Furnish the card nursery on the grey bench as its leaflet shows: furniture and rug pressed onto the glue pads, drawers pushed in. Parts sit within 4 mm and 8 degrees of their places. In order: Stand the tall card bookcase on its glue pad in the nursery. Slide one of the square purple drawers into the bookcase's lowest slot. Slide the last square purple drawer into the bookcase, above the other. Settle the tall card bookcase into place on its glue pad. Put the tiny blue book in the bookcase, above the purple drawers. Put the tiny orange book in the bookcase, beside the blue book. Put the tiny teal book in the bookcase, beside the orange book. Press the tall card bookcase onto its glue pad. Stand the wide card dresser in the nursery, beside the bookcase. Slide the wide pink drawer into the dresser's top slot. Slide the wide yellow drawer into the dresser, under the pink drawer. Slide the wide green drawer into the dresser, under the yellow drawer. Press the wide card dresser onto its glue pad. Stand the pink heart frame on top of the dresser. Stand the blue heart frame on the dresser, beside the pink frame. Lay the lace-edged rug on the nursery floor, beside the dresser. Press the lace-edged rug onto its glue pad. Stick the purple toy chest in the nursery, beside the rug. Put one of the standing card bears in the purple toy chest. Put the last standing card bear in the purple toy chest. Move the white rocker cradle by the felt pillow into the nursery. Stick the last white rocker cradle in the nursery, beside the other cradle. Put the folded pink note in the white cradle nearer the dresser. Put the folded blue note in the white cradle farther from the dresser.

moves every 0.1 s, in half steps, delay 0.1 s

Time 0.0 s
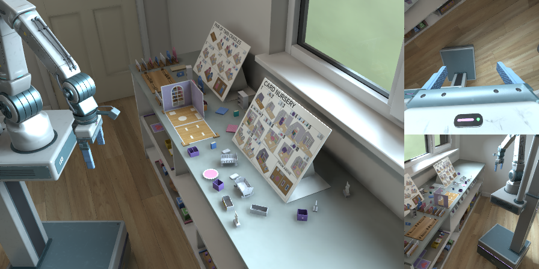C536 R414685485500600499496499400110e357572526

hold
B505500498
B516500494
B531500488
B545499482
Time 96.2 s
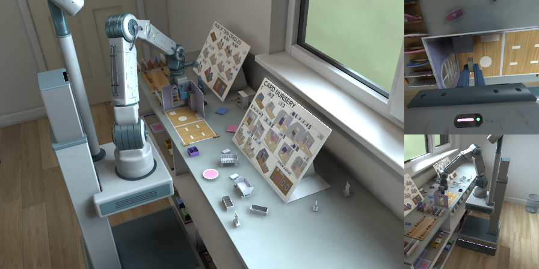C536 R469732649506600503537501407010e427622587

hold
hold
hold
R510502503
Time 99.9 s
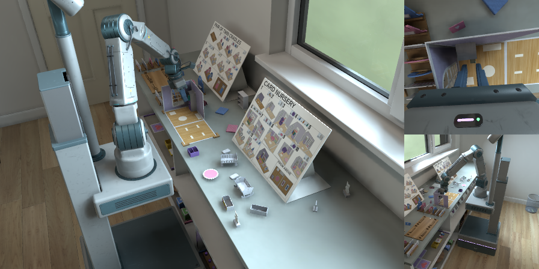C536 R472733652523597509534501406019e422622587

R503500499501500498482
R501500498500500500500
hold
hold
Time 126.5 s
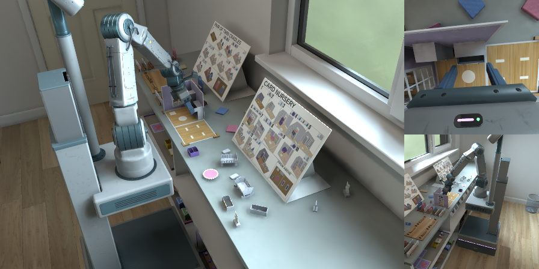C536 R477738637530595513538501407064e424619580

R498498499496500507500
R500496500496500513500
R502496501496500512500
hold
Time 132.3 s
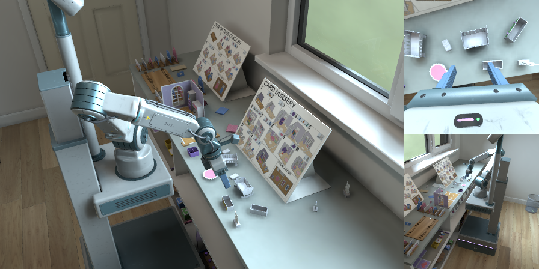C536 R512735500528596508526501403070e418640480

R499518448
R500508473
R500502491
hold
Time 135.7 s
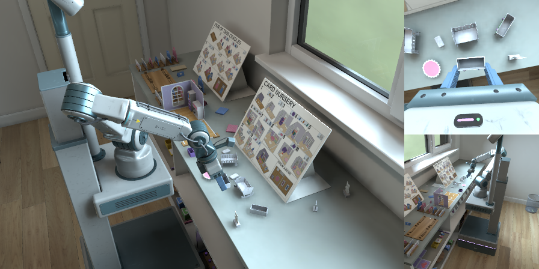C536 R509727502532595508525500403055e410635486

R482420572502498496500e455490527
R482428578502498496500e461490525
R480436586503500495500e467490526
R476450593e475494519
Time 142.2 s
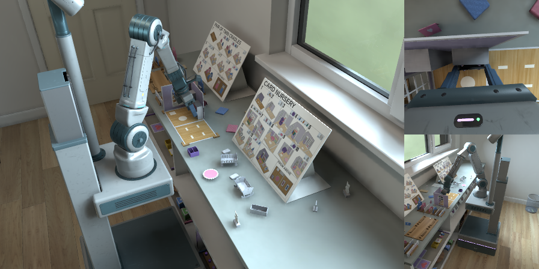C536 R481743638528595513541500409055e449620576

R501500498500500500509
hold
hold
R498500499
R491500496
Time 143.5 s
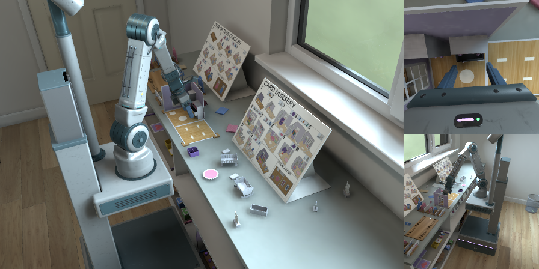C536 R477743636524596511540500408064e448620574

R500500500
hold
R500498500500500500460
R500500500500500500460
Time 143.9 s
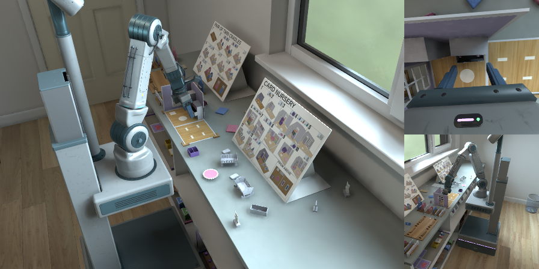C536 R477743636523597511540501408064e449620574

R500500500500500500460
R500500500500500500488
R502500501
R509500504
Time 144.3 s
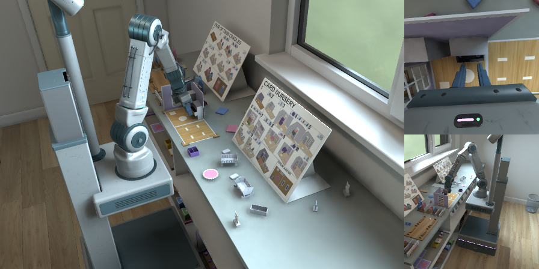C536 R477743636523597511540501408024e449620574

R519500507
R519500507
R513500504
R507498504
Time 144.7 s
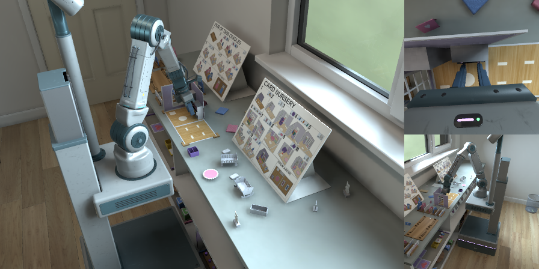C536 R481743638523597511540501408024e451621575

hold
hold
hold
R487498494
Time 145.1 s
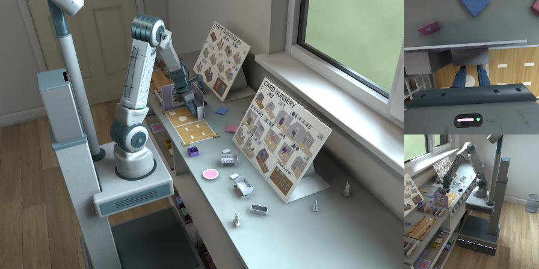C536 R481743638523597511540501408024e451621575

R475492488
R472472489
R480456490
R486456493
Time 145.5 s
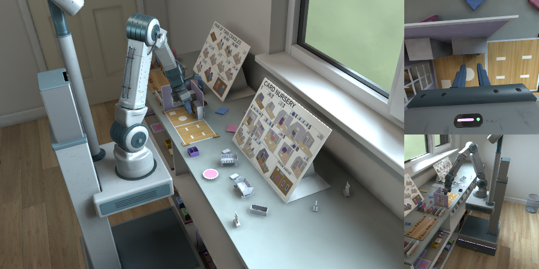C536 R476737636523597511540501408024e446618570

R489468495499500502540
R494484499499500502540
R500494500500500500540
R502500501500500500529
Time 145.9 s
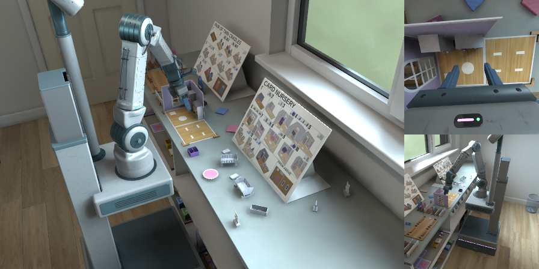C536 R475733635523597511540501408078e443616567

R500500500
hold
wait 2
R512500477500510500486
R522500451500520500500
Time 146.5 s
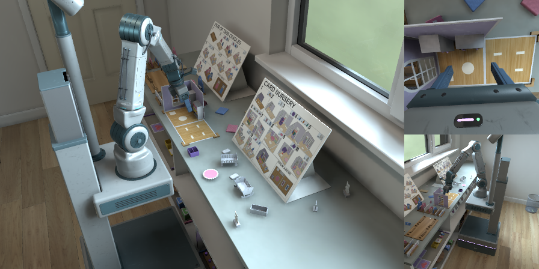C536 R475733635523597510539501408084e442616566

R533498429501530498500
R538500418499536497500
R539500412498540499500
R540500410500540500500
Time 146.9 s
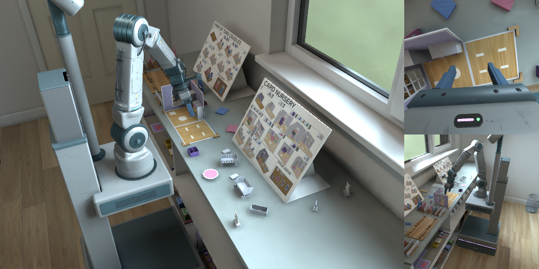C536 R483733617525597504512500401071e438614560

R540500410500538500500
R540500410498538499500
R541500413498538499500
R539498412498540499500
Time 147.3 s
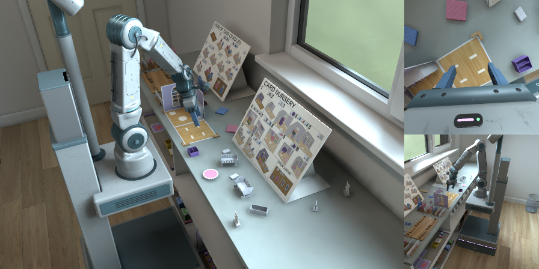C536 R492733597525597496484501401071e435613555

R539498412498540499500
R539500412499538497500
R539500412499538497500
R539500412498540499500
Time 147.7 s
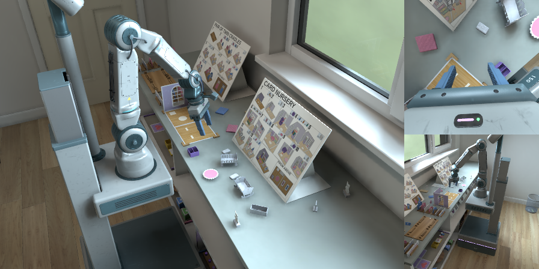C536 R500733580525596490459501409071e435613552

R539500412498540499500
R539500412498538499500
R538498414498538499500
R538498414498538499500
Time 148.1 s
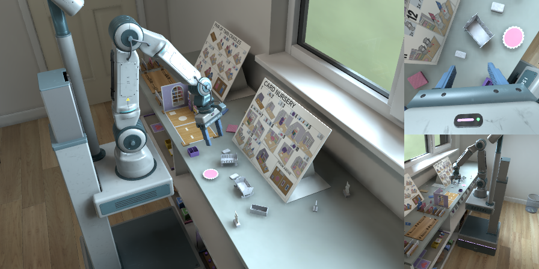C536 R509733559520596481431500427071e439614550

R538500414498538499500
R539500412498538499500
R539500412498540499500
R538500414498540499500
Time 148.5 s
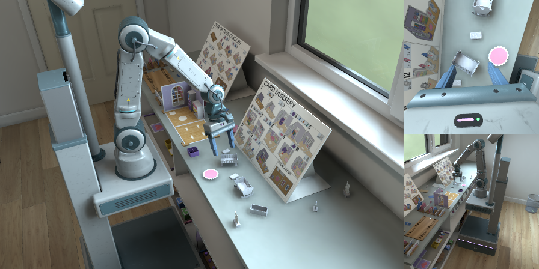C536 R517733542515596477415500447071e447615549

R538500414498538499500
R538500414498538499500
R538498414498538499500
R538500414500538500500
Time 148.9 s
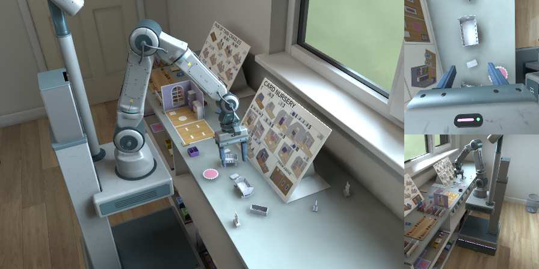C536 R525733523507596473403500474071e457618547

R538500414500538500500
R536500413498538499500
R538500414498538499500
R538504414498540499500
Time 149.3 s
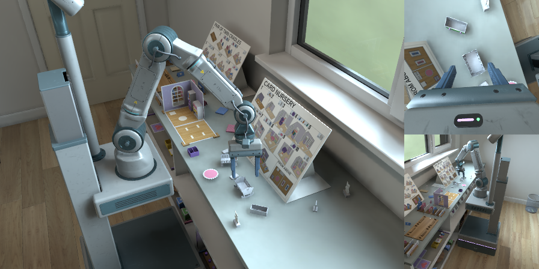C536 R534733502498596472400500507071e470623542

R537508416497538501500
R534510423497536501500
R525520445498526499500
R514528471498516499500e530524479
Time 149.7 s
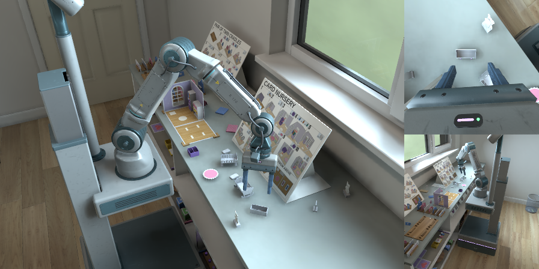C536 R541735486490596472405499531071e482631537

R504520488e513512487
R500508496500502500500e504504497
R499500502
hold
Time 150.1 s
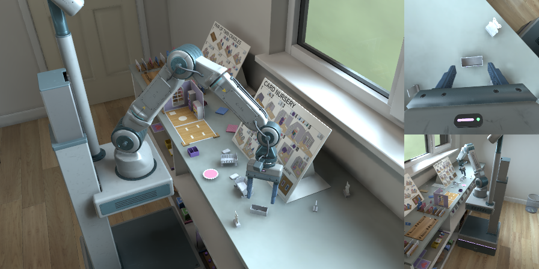C536 R542738484489596473406499535071e484633535

hold
hold
R500520500
R498538499501500498500
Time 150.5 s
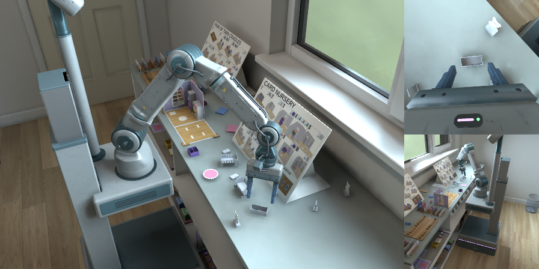C536 R542740484489596472406500535071e485634535

R498546499
R498542499
R497536501500498500500
R497526501
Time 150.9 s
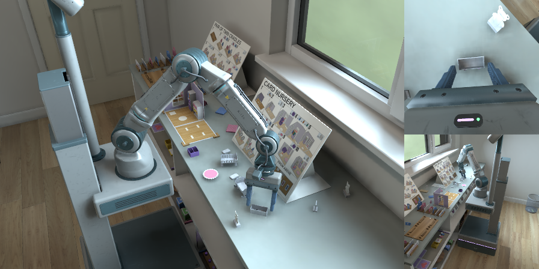C536 R541749484490596473406500535071e488637535

R500512500
hold
R500508500500500500481
hold
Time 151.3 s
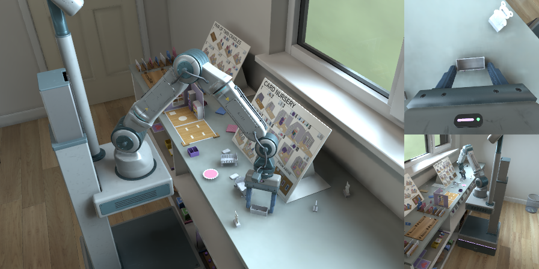C536 R541750484491596472406501535070e489637535

hold
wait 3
R501486498
R502460501500498500500
R496430512502490501500
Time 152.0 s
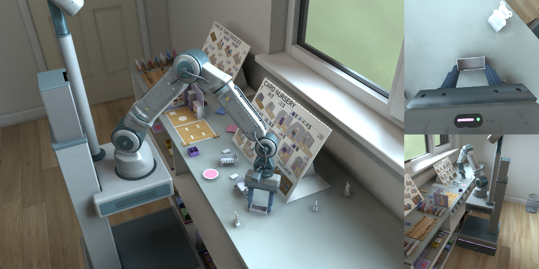C536 R541748484490596473406500534056e486636535

R489418528502480501500
R476438557503464499500
R464466587505450498500
R458484602507444499500
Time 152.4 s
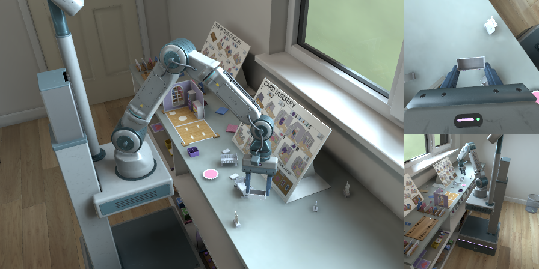C536 R538734493497596473401501514055e472625540

R458492604506444501500
R458498604505446503500
R455500605507446504500
R456500603508444502500
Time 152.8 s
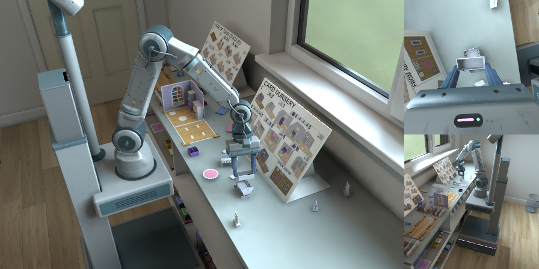C536 R528732516507597477404500473055e457618544

R456500603508444502500
R455500605507446504500
R455500605504446504500
R455500605504444504500
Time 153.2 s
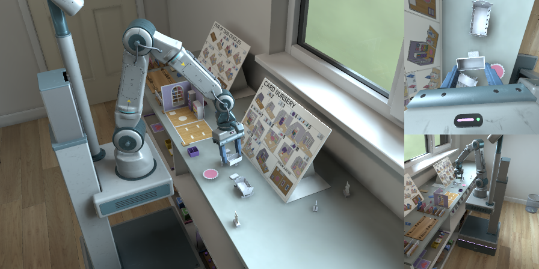C536 R519732539513598486423501436055e445615547

R455502605506444505500
R453502604505446507500
R453500604504446506500
R453500604504444506500
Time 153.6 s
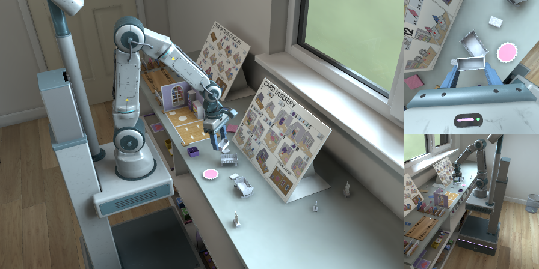C536 R508732562513599494456500410055e438614549

R455500605504444506500
R456502603504446506500
R453502604502448505500
R453506604501450507500
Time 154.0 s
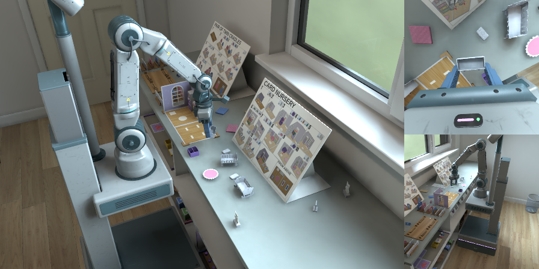C536 R498732584510599500496501400055e437614552

R454510602501454507500
R455516600500458504500
R455520600500464504500
R455528600500472504500e551516541
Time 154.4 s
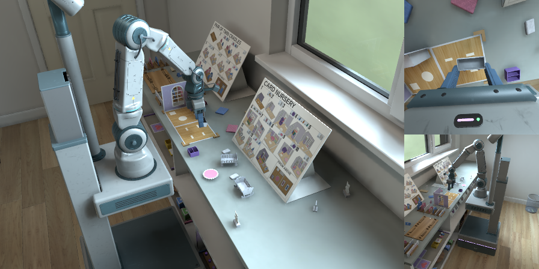C536 R488735607506600502530500405055e444615559

R457534597501478503500
R459536591502484501500
R463536584502490501500
R471530564502494501500
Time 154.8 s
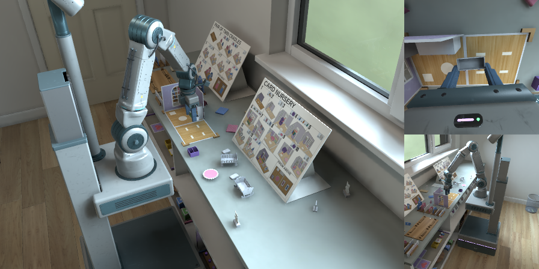C536 R478742627504600503544501410055e454620571

R481520544500494500500
R491510522
hold
hold
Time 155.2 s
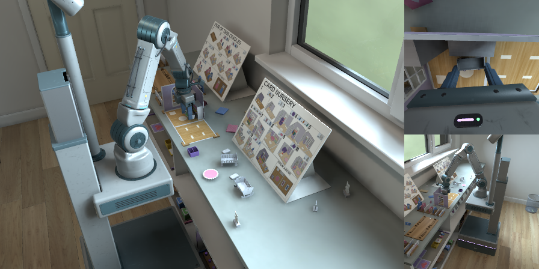C536 R475746636503600503547501412055e456623576

hold
R508506502
R515510505501500498500
R513508504
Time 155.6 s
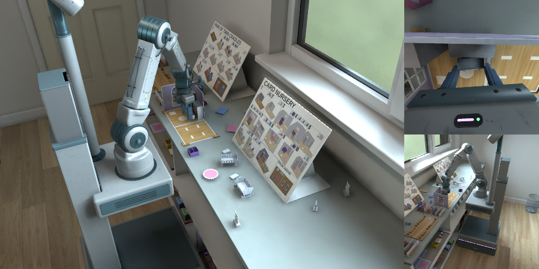C536 R476747636503600503547501412055e457624577

R508502502
R506500501
R506500501
R504500500
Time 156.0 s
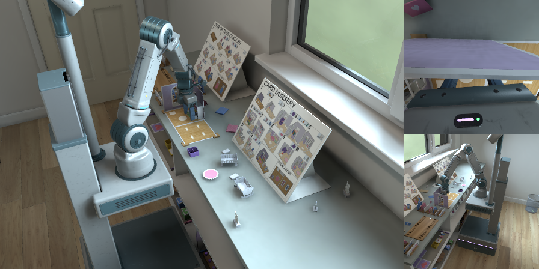C536 R478748637504600503547501412055e458624578

R504498497500502500500
hold
R502498496500504500500
R503498499500510500500
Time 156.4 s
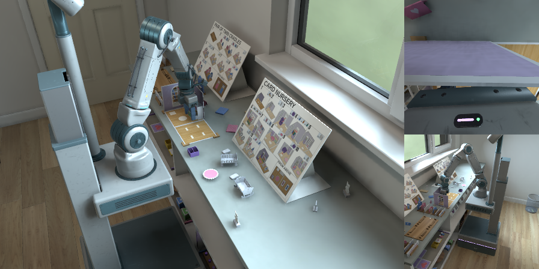C536 R478748636504600503545501411055e458624577

R503498504500514500500
R502498505501512498500
R501500503503506495500
R502500501505502489500
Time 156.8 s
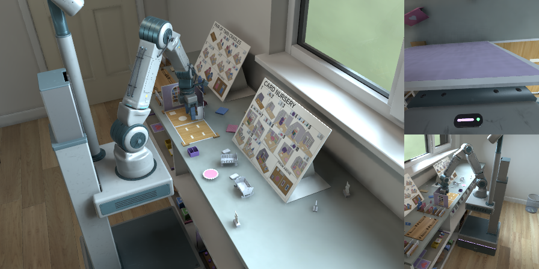C536 R479747637505600504538501408055e456624578

R502502501505500485500
R502504501506500483500
R502502501506500483500
R502502501506500487500
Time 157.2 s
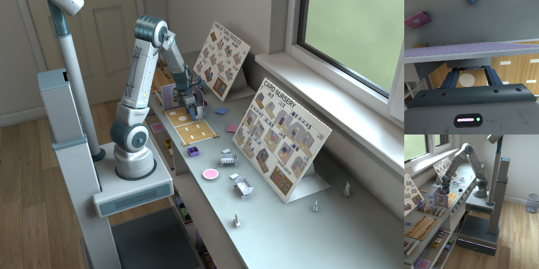C536 R479748637516598508538501407055e451622579

R503502504504500491500
R507502504504502493500
R505500503504502493500
R504500502
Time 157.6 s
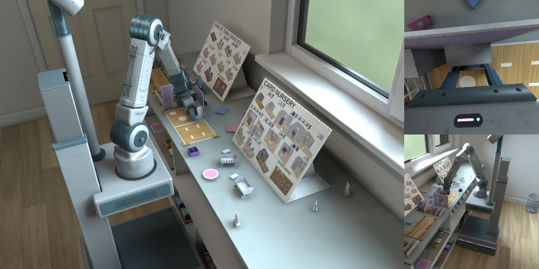C536 R480748638523597511537501407055e448622580

hold
hold
hold
R502500501
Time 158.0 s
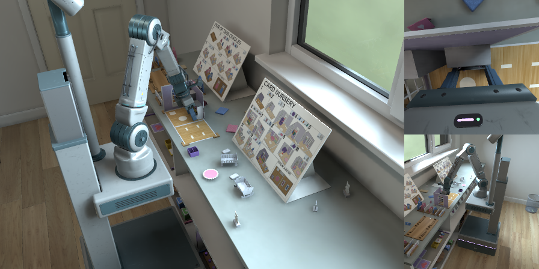C536 R480748638524596512537502407055e448622581

R504500502499500497500
R506500501
R506500501501500498500
hold
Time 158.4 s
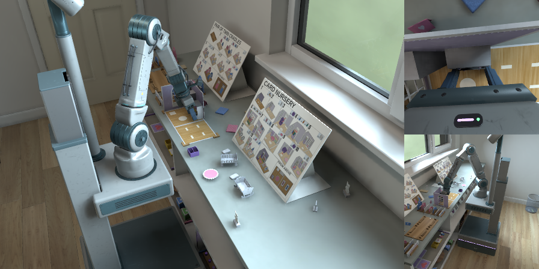C536 R481748638525596511537501407055e448622581

R500500500500500500510
R500500500500500500509
hold
R500500500
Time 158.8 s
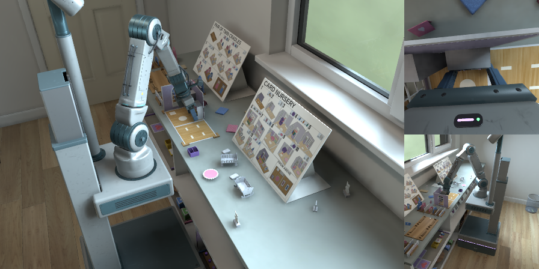C536 R482749638525596512537501407064e448622581

R498500499
R490500497
R483500494
R479500492
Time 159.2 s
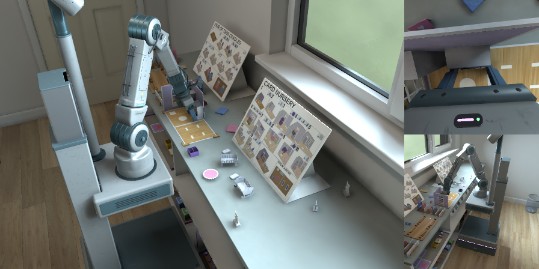C536 R480749638525596512537501407064e446622581

R482500491
R489500495
hold
R500500500498500504500
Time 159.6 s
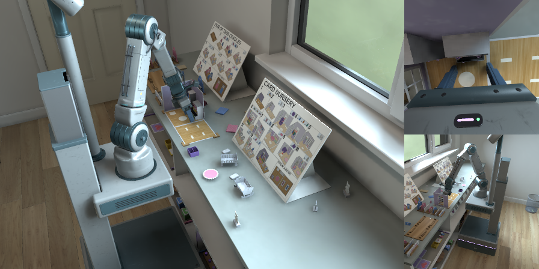C536 R477749637526596512537501407064e445621580

R500498500497500505460
R500498500498500504460
R500500500499500502479
hold
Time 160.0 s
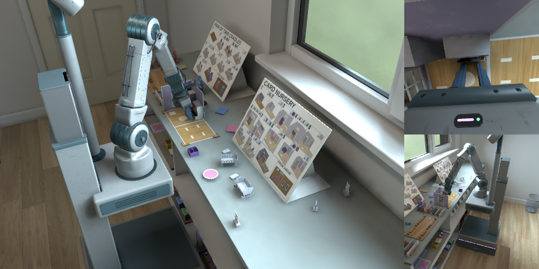C536 R477748637523597510537501407024e446621580

R502500501
R511500505
R519500507
R519500507
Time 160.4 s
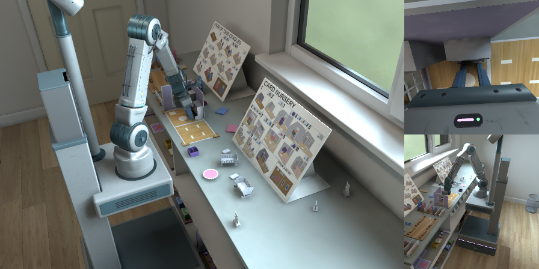C536 R479749637523597510537501407024e448622581

R513500504
R507500504
hold
hold
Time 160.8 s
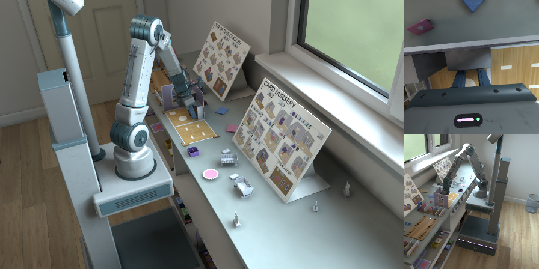C536 R481749638523597510537501407024e449622581

hold
R487496494
R475490488
R474472489
R479458492
